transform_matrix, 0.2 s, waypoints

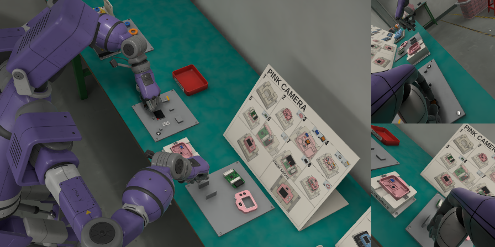R 439 -311 76, 0 0 -100, 97 24 0, 0, tips 21 44 80, 17 48 125, 6 44 75, -10 40 66. L 463 74 13, 0 0 -100, -5 100 0, 3, tips 17 -32 106, 18 -57 108, 7 -43 72, -10 -40 64. Base. Camera -6 -1117 1437, 30 57 -76, 89 -46 0
right matrix: -0.243 0.970 0.001 0.439 0.970 0.243 0.002 -0.311 0.001 0.002 -1.000 0.076; gripper: 0.000; thumb: 0.021 0.044 0.080; index: 0.017 0.048 0.125; middle: 0.006 0.044 0.075; ring: -0.010 0.040 0.066
left matrix: -0.999 -0.045 0.000 0.463 -0.045 0.999 -0.001 0.074 0.000 -0.001 -1.000 0.013; gripper: 0.003; thumb: 0.017 -0.032 0.106; index: 0.018 -0.057 0.108; middle: 0.007 -0.043 0.072; ring: -0.010 -0.040 0.064
base: 0.000 0.000 0.000

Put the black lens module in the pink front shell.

right index: 0.017 0.049 0.125; middle: 0.006 0.043 0.075; ring: -0.010 0.040 0.067
left matrix: -0.999 -0.045 0.000 0.464 -0.045 0.999 -0.001 0.075 0.000 -0.001 -1.000 0.029; gripper: 0.002; thumb: 0.017 -0.033 0.106; index: 0.018 -0.056 0.107; middle: 0.007 -0.043 0.070; ring: -0.010 -0.040 0.062
